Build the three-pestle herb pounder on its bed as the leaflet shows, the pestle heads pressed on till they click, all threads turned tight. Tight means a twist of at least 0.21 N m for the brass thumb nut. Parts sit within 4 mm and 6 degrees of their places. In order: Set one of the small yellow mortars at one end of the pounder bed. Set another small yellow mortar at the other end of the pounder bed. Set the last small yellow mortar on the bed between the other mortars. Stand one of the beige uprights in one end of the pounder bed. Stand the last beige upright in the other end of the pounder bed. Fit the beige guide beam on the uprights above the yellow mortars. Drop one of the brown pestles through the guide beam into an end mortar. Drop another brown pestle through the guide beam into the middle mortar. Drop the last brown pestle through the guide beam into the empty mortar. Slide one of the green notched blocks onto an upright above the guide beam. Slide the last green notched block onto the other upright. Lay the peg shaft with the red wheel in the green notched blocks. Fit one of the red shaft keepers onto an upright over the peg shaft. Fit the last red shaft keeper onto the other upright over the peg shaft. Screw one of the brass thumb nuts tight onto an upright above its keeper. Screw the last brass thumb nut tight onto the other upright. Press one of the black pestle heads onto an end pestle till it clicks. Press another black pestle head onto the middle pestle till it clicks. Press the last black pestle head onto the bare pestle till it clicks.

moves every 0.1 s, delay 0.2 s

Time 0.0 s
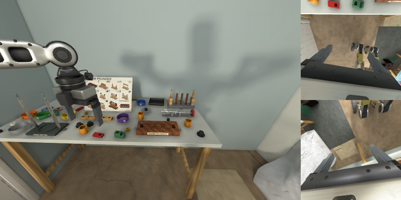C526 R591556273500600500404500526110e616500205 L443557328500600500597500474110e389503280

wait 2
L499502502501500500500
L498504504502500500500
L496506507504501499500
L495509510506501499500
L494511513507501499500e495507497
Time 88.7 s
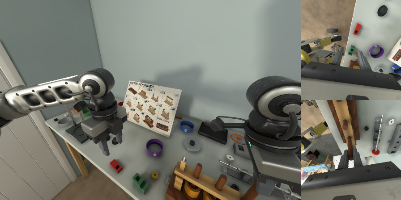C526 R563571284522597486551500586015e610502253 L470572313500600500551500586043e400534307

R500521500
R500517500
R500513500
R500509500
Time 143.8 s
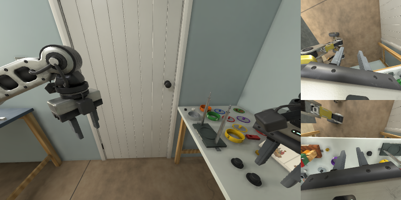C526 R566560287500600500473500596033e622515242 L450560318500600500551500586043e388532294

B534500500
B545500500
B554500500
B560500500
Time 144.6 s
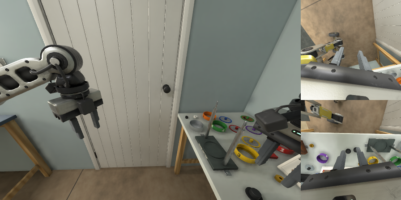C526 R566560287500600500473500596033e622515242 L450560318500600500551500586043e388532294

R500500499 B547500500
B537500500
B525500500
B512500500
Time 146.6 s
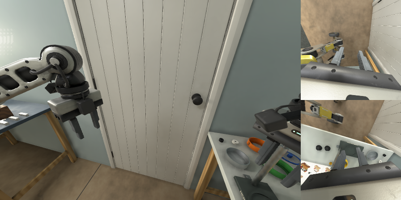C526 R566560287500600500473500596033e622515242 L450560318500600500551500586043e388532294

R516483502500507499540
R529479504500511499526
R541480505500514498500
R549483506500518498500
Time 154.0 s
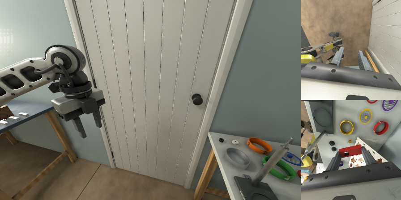C526 R630552275505596474598500520061e624513219 L452560319500600500551500586043e389532296

R453492524501484500500
R452498525501484501500e485480527
R452504525500485501500e483481529
R452509525500486501500e482484531
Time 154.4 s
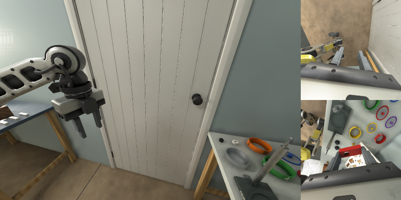C526 R610545285512596476590500543061e620504229 L452560319500600500551500586043e389532296

R454516524500486501500e482490532
R456523523501487501500e482494533
R460530521501488500500
R467535518501489500500
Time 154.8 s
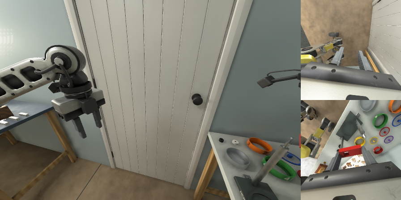C526 R590549296516596478579501562061e612496242 L452560319500600500551500586043e389532296

R476537513501490501500
R485534508501493501500
R492527505500495500500
R497518502500497500500
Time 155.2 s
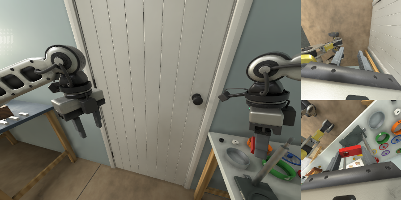C526 R575563303520596482567500574061e606498255 L452560319500600500551500586043e389532296

R499511501
hold
hold
R500499500500499500500
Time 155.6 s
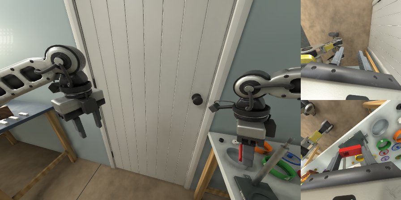C526 R573572305520596483563500577061e605501259 L452560319500600500551500586043e389532296

hold
R501500500500500500500
hold
hold
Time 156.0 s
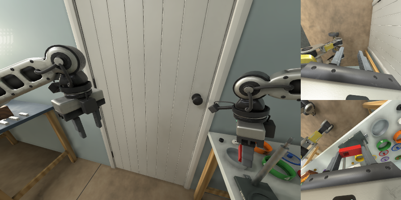C526 R573572305520597483563500578061e605501259 L452560319500600500551500586043e389532296

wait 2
R501500500 B500500498
B500500492
B500500487
B500500490
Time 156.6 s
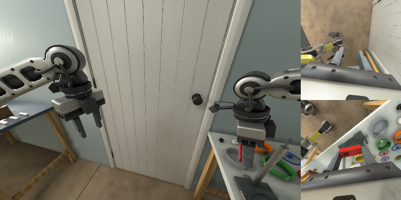C526 R573572305520597483563500578061e606501259 L452560319500600500551500586043e389532296

B496500497
R499500500 B487500501
B476500501
B465500500
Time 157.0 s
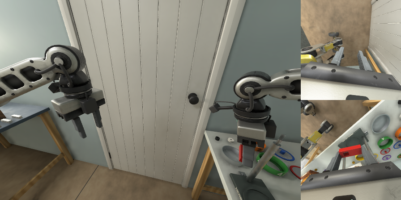C526 R573572305520597483563501578061e605501259 L452560319500600500551500586043e389532296

B456500501
B448500501
B442500501
B437500501
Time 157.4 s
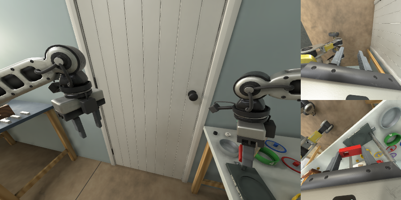C526 R573572305520596483563501578061e605501259 L452560319500600500551500586043e389532296

B434500501
B433500501
B433500501
B435500501
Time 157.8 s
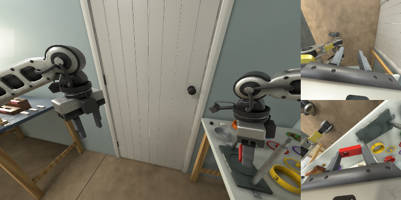C526 R573572305520596483563500578061e605501259 L452560319500600500551500586043e389532296

B439500501
B445500501
B452500501
B461500500
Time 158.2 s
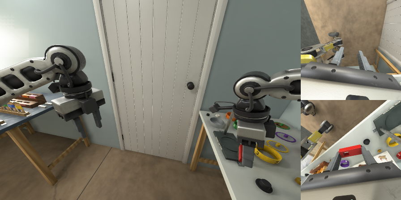C526 R573572305520597483563500578061e606501259 L452560319500600500551500586043e389532296

B470500500
B481500500
B491500500
B499500498
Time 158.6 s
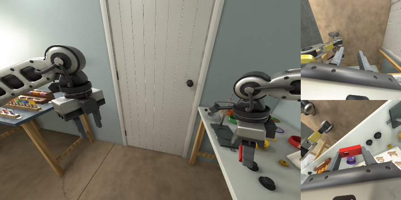C526 R573572305520597483563500578061e606501259 L452560319500600500551500586043e389532296

B501500493
B500500487
B499500481
B500500475
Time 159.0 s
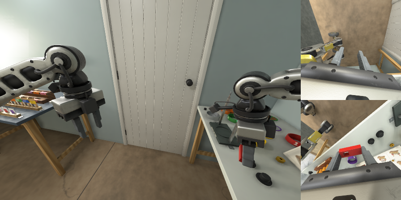C526 R573572305520596483563500578061e606501259 L452560319500600500551500586043e389532296

L501500501 B500500469
B500500463
R501500499 B499500457
B500500452
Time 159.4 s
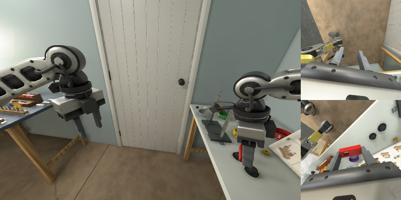C526 R573572305520596483563500578061e606501259 L452560319500600500551500586043e389532296

B500500448
B500500443
L501500500 B500500438
B500500434
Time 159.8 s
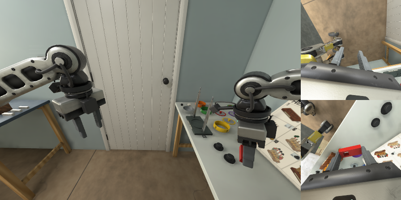C526 R573572304520597483563500578061e606501259 L452560319500600500551500586043e389532296

B500500431
B500500427
B500500424
B500500421
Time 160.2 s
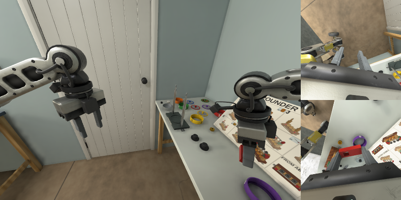C526 R573572304520597483563500578061e606501259 L452560319500600500551500586043e389532296

B500500419
B500500417
B500500416
B500500415
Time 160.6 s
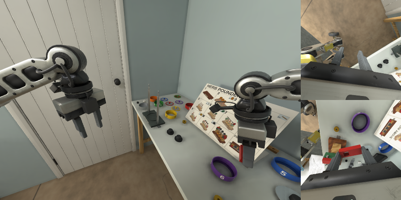C526 R573572304520597483563500578061e606501259 L452560319500600500551500586043e389532296

B500500414
B500500414
B500500414
B500500415
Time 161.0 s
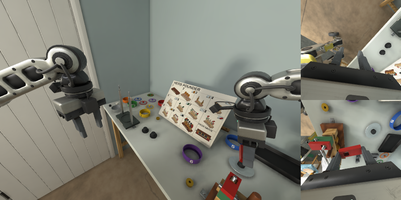C526 R573572304520597483563500578061e606501259 L452560319500600500551500586043e389532296

B500500417
B500500418
B500500420
B500500422
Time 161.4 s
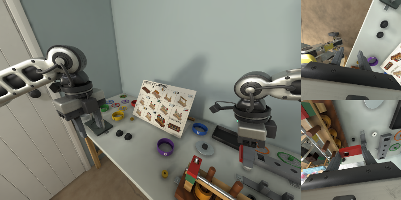C526 R573572304520597483563500578061e606501259 L452560319500600500551500586043e389532296

B500500425
B500500428
B500500432
B500500436
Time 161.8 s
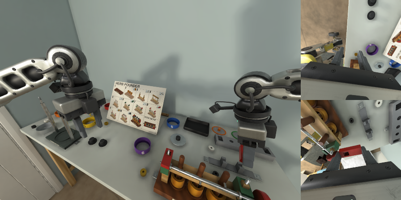C526 R573572304520597483563500578061e606501259 L452560319500600500551500586043e389532296

B500500440
B500500445
B500500450
B500500455
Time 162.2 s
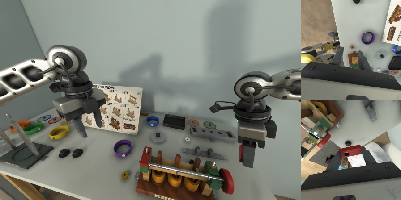C526 R573572304520597483563500578061e606501259 L452560319500600500551500586043e389532296

L499500500 B500500460
B500500465
B500500471
B500500477
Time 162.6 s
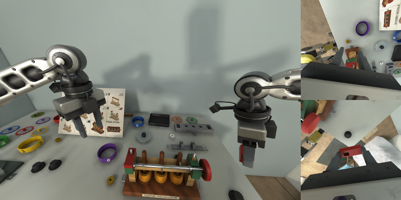C526 R573572304520597483563500578061e606501259 L452560319500600500551500586043e389532296

B500500483
R499500501 L499500499 B500500489
B500500495
hold
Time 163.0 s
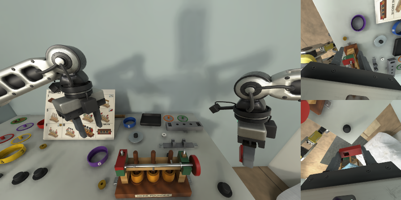C526 R573572304520597483563500578061e606501259 L452560319500600500551500586043e389532296

hold
R489498501500496500500 L497500499
R478495502500492500500 L495500497
R468493502500488500500
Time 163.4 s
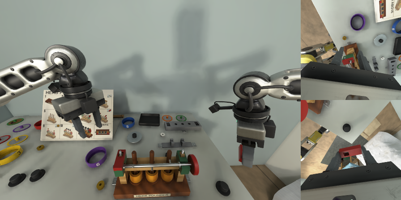C526 R573572305520597483563500578061e605501259 L452560319500600500551500586043e389532296

R463492503500485500500
R462493503500482500500 L500500500
R463494503500481501500e477493514
R463495503500481501500
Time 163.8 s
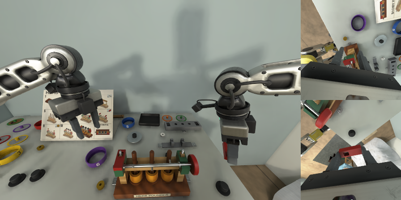C526 R558569306524596488546500589061e599499265 L450560318500600500551500586043e388533295

R463495504500481500500 L500500500
R463497504500482500500
R464499504500483501500
R467503503500486501500
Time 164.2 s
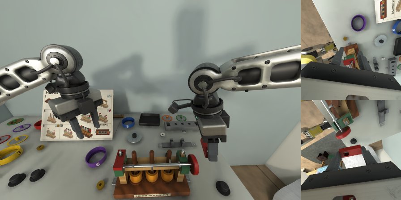C526 R542567307526596495519501598061e588496271 L450560318500600500551500586043e388533295

R472508502500489500500
R483510501500493500500
R493509501501496500500e494501503
R499506501e498499500
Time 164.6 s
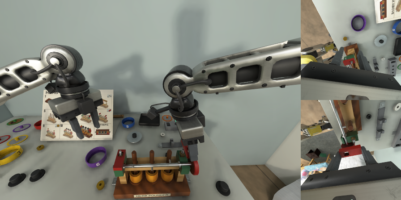C526 R529569309526596499499501600061e578497277 L450560318500600500551500586043e388533295

R500502500500500500500
hold
hold
hold
R500507500
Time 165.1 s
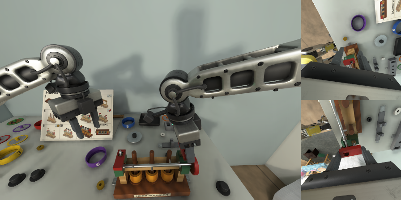C526 R528571309526597500497500600061e576497278 L450560318500600500551500586043e388533295

R500514500
R500516500
R500513500
R501517500
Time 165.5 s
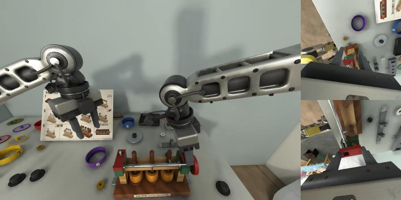C526 R528574309526597501497500600061e576499279 L450560318500600500551500586043e388533295

R501521500
R501522500498500501490
R501519500498500501490
R501516500498500501490
